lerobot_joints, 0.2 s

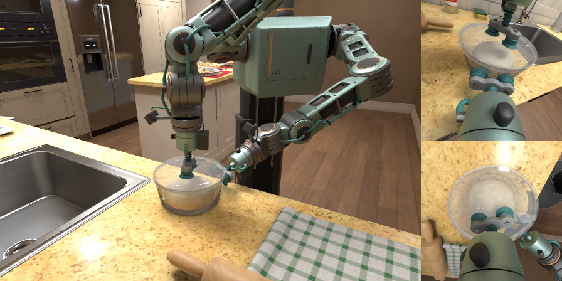R joints 116 -9 -56 105 -54 -17 105, 482 -437 76, 0 -2 -100, -95 33 0, 0. L joints 77 -19 62 70 -7 21 94, 461 -369 37, 31 -89 -34, -94 -33 -1, 40. Torso joints 743. Camera 1032 -510 369, -91 21 -37, 23 97 -2
{"right_j1.pos": 116.0, "right_j2.pos": -8.9, "right_j3.pos": -55.5, "right_j4.pos": 105.1, "right_j5.pos": -53.8, "right_j6.pos": -17.5, "right_j7.pos": 105.0, "right_grip.pos": 0, "left_j1.pos": 77.1, "left_j2.pos": -19.3, "left_j3.pos": 61.6, "left_j4.pos": 69.9, "left_j5.pos": -6.8, "left_j6.pos": 20.8, "left_j7.pos": 93.6, "left_grip.pos": 100, "t1.pos": 742.7}

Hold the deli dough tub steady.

{"right_j1.pos": 116.8, "right_j2.pos": -7.8, "right_j3.pos": -56.0, "right_j4.pos": 103.3, "right_j5.pos": -54.2, "right_j6.pos": -19.5, "right_j7.pos": 105.1, "right_grip.pos": 0, "left_j1.pos": 77.5, "left_j2.pos": -18.4, "left_j3.pos": 61.5, "left_j4.pos": 71.7, "left_j5.pos": -7.0, "left_j6.pos": 21.7, "left_j7.pos": 93.4, "left_grip.pos": 100, "t1.pos": 742.9}
